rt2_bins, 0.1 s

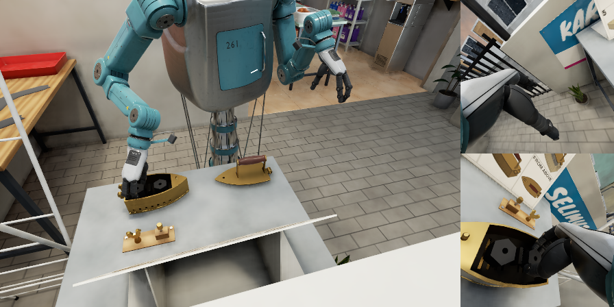R 212 -479 58, -13 -12 -99, 66 -76 1, 34, tips 16 20 125, 21 69 125, 4 68 126. L 368 180 241, 0 0 -100, -100 0 0, 96, tips 15 12 123, 21 -106 124, 4 -106 125. Base. Camera 780 -547 618, -61 46 -65, 60 80 -1

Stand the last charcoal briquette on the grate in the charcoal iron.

0 128 128 128 128 128 128 164 128 126 128 128 130 128 128 130 128 128 128 128 128 128 128 0 128 128 128 128 128 128 128 128 128 128 128 128
